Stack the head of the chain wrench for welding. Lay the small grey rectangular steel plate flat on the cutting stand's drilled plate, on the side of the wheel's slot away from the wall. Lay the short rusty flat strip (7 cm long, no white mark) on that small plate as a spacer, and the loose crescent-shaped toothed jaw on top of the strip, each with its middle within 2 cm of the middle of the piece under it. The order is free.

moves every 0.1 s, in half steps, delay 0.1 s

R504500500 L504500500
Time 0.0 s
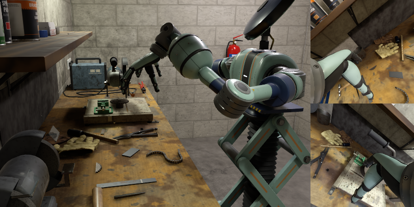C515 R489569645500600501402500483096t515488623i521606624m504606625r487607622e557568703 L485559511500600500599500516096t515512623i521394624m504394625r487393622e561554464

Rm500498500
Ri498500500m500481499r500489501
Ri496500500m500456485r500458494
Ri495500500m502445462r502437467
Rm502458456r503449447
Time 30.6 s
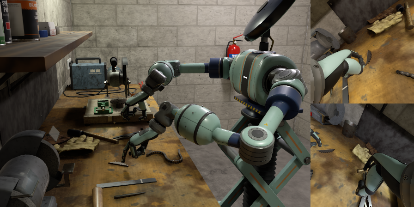C515 R476607561498600493404496473022t516521607i517572608m507543574r490540566e523560653 L484622502497600500599503517000t533422595i528395623m505460564r490463559e577587456

R495506442509466507500 L521422457
R495508440509466507500 L528428444
R495508440509466507500 L533436438
R495506440509466509500e495504436 L531446440
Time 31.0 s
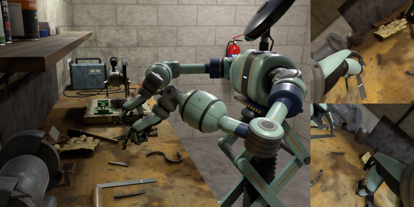C515 R474608549495600498413495450022t516521607i517572608m507543574r490540566e521560644 L487606494497600500599503517000t533422595i528391621m505460564r490463559e581579450

R495506442509464509500e497502438 L525460455
R496506444509464507500e499502436 L519472470
R496510446509466507500e500512432 L510486485
R496510448509466507500e505518437
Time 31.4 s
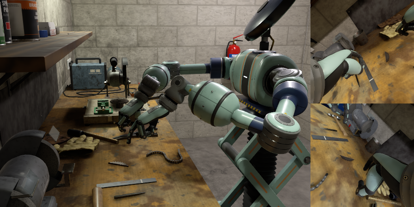C515 R472611535488599504432495427022t516521607i517572608m507543574r490540566e521559630 L493597483497600500599503517000t533422595i528391621m505460564r490463559e588574444

R497510452509466507500e507516439
R499514456509468507500
R499524452507478505500
R498530446504488504500
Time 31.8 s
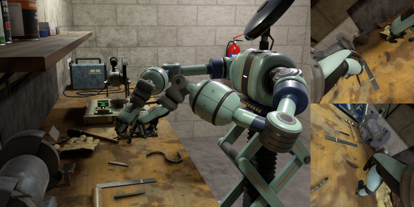C515 R470613526483598506450497414022t516521607i517572608m507543574r490540566e522560622 L492597483497600500599503517000t533422595i528391621m505460564r490463559e588573444

R501532454
R503528470
R503514488
hold
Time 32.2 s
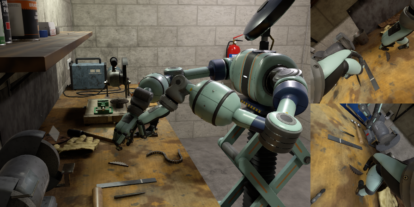C515 R469620516481598507454498411022t516521607i517572608m507543574r490540566e524564610 L492597483497600500599503517000t533422595i528391621m505460564r490463559e588573444

hold
hold
R506498501
hold
L502498500
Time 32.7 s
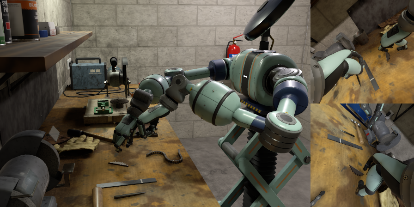C515 R469621516481598507454498411022t516521607i517572608m507543574r490540566e525565609 L492597483497600500599503517000t533422595i528391621m505460564r490463559e588573444

R504498502
hold
R506498501
hold
hold
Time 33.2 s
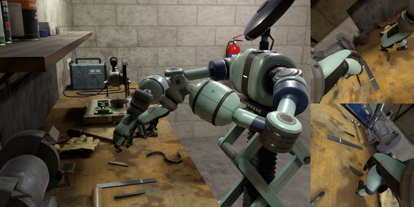C515 R469621515481598507454498411022t516521607i517572608m507543574r490540566e525565609 L492597483497600500599503517000t533422595i528391621m505460564r490463559e588573444

R501510494500498500500
R498522482
R497532474498496500500
R495534474
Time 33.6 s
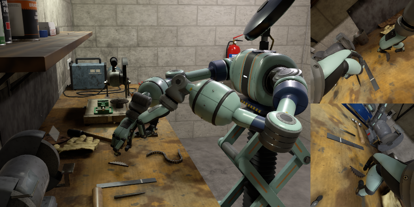C515 R468624512481598507455498411022t516521607i517572608m507543574r490540566e526566605 L492597483497600500599503517000t533422595i528391621m505460564r490463559e588573444

R500532484
R506526495
R508520503
R509518505
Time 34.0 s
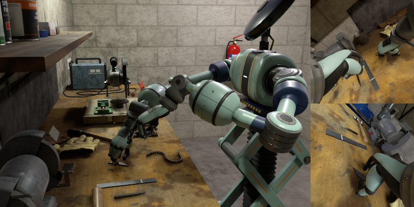C515 R466632509482598506456497410022t516521607i517572608m507543574r490540566e530571597 L492597483497600500599503517000t533422595i528391621m505460564r490463559e588573444

R509510505
hold
hold
hold
Rt501503501i500497501
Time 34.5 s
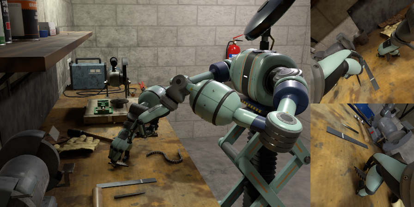C515 R466633509481598506456497410022t516521606i517572607m507543574r490540566e531572596 L492597483497600500599503517000t533422595i528391621m505460564r490463559e588573444

Rt501505501i500496501
Ri500495500
Rt501504500i501495500
Ri501495500
Ri501495500
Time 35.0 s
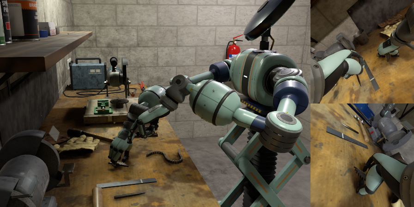C515 R466633508481598506456497410016t516524606i517568607m507543574r490540566e531572596 L493597483497600500599503517000t533422595i528391621m505460564r490463559e588573444

Rt501503501i500496501
Rt501503501i500496501
Rt501504501i500496501
Rt501504500i500495500
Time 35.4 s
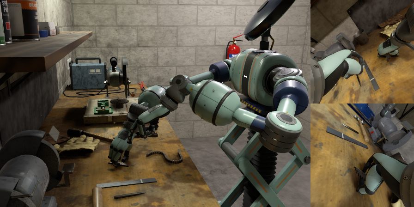C515 R466633508481598506456497410011t516527606i518562607m507543574r490540566e531572596 L493597483497600500599503517000t533422595i528391621m505460564r490463559e588573444

Ri500500501
Rt501504498i501496498m500500499r500500499
Rt501508497i501492496m500500497r500500497
Rt501511495i502488494
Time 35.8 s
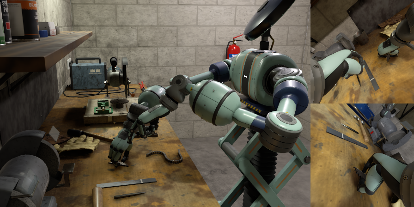C515 R466633508481598506456497410008t517529606i518562608m507543574r490540566e531572596 L493597483497600500599503517000t533422595i528391621m505460564r490463559e588573444

Rt501510495m500500497r500500497
Ri502488494m500500497r500500497
Rm500500497
Rm500500497r500500497
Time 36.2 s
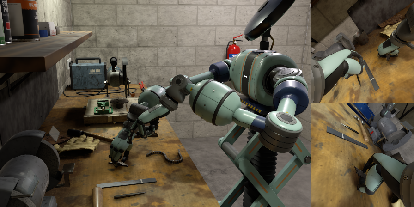C515 R466633509481598506456497410008t517530606i518562608m507543569r490540562e531572596 L493597483497600500599503517000t533422595i528391621m505460564r490463559e588573444

hold
Rm500500497r500501497
hold
Rm500500497r500501498
hold
Rm500501498r500501498
hold
R509500505
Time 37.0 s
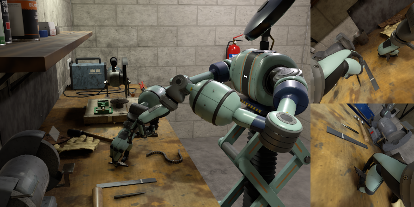C515 R466633509481598506456497410008t517530606i518562608m507544563r490542556e531572596 L493597483497600500599503517000t533422595i528391621m505460564r490463559e588573444

R509490505
R509476505
R509458505t500508496i502489495m500501499r500501500
R511442507t499504497i501492496
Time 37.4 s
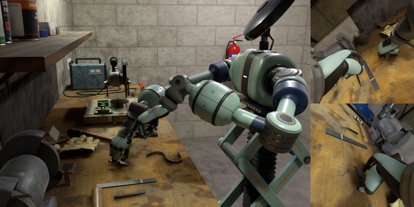C515 R466631508481598506456497410008t518530607i518562608m507544563r490542556e530572597 L492597483497600500599503517000t533422595i528391621m505460564r490463559e588573444

R511426511t499503498i501494497
R509424529500502500500e487466524
R510436555500508500500e476462553
R509456581500512500500i501493496
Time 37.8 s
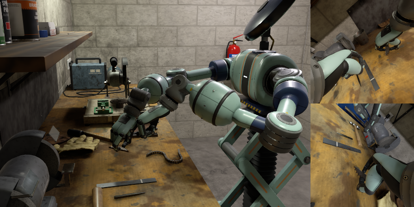C515 R467617512481598506455497411009t518530607i518562608m507545562r490543556e527564603 L492597482497600500599503517000t533422595i528391621m505460564r490463559e588573444

R511474597500516500500t499504497i501492496
R512488603500516500500t499506496i502491495
R514494605500516498500t499507496i502490494
R514494605500516498500t500508496i503489494e495498583
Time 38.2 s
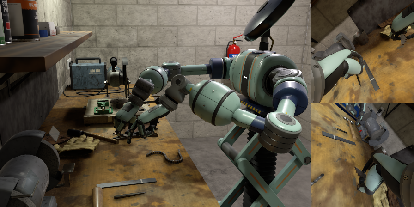C515 R468612535481598508444496417009t517530607i518562608m507545562r490543556e521559630 L492597483497600500599503517000t533422595i528391621m505460564r490463559e588573444

R512492603500516498500t500509495i502487493
R512492605502516498500
R514492605502516498500t500511494i502486493
R514492603500516500500
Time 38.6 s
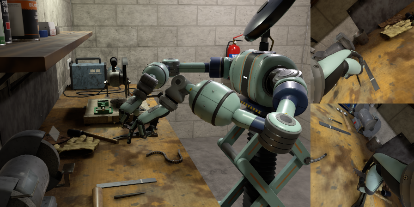C515 R470610555483598510436497423009t517530607i518562608m507545562r490543556e522557646 L492597483497600500599503517000t533422595i528391621m505460564r490463559e588574444

R512494601500516500500e518500572
R512494603502516498500t500510495i501488494e522496568
R512492603502516498500t500511494i501487493e526500566
R514490601500516500500t500510495i501488493e530502565
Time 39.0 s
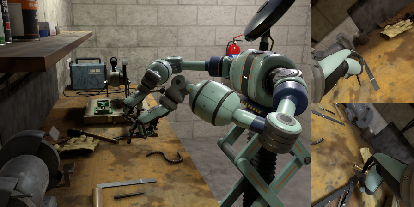C515 R471609577484598512427497431009t517530607i518561609m507545562r490543556e527556665 L492597483497600500599503517000t533422595i528391621m505460564r490463559e588574444

R514492603500516500500t500506496i502491495e534504565
R512490603500514500500t500505497i502492496e537502562
R512492603500514498500e539502556
R512492603500516500500e540500552
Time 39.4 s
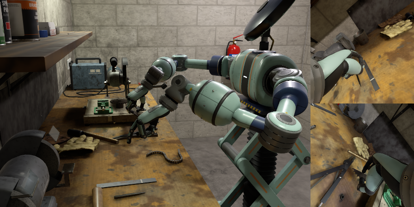C515 R473607602486598513419496441009t517530608i519561609m507545562r490543556e538555686 L492597483497600500599503517000t533422595i528391621m505460564r490463559e588573444

R512494603502516500500
R512492601502516500500
R512490601500516498500
R514492603500516498500
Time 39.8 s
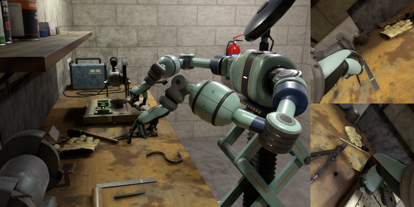C515 R475606621487598515414496450009t517530608i519561609m507545562r490543556e548555696 L492597483497600500599503517000t533422595i528391621m505460564r490463559e588574444

R514494603500516500500
R511496599500516500500
R511498593500518500500
R509502578502514500500
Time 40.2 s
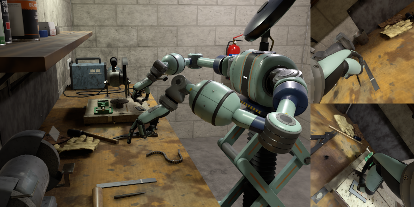C515 R477605643489598516408496461009t517530608i519561609m507545562r490543556e561556707 L492597483497600500599503517000t533422595i528391621m505460564r490463559e588574444

R508510553
R505510528500502500500
hold
R502500502
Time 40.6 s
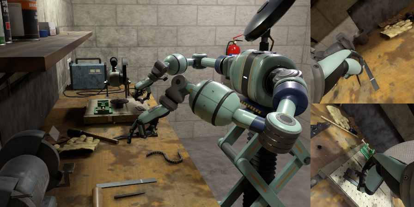C515 R478607653490598517406497465009t517530608i519561609m507545562r490543556e569557711 L492597483497600500599503517000t533422595i528391621m505460564r490463559e588574444

hold
hold
R504502500492498497500e483498492
R504508500481498492500
R502514502472498487500
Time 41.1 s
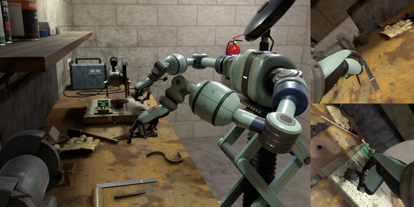C515 R478607653491598515406497465009t517530608i519561609m507545562r490543556e569557711 L492597483497600500599503517000t533422595i528391621m505460564r490463559e588573444

R502518502468496486500
R502518502466496486500
R502518502468496487500
R502516500477498491500
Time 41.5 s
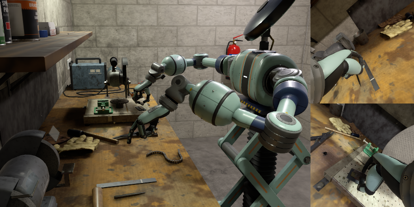C515 R478611652501600493407499463009t517530608i519561609m507545562r490543556e571558712 L492597483497600500599503517000t533422595i528391621m505460564r490463559e588573444

R504516500485498496500
R504518500
R504520502
R504512500500500498500
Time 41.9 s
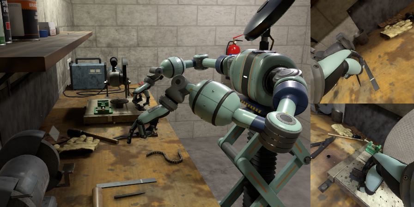C515 R478615652506598481408498462009t517530608i519561609m507545562r490543556e571559712 L492597483497600500599503517000t533422595i528391621m505460564r490463559e588573444

R504508500t501505497
Rt501506497i501490495
Rt501508496i501489494
Rt501506497i501491496
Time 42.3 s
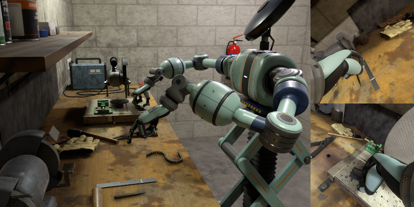C515 R478616652506598481408499462009t517530607i519562609m507545562r490543556e571559712 L492597483497600500599503517000t533422595i528391621m505460564r490463559e588573444

R504504502t501502499i501497499
Rt500499500i501500500
R504502500i500501500
Rt500498500
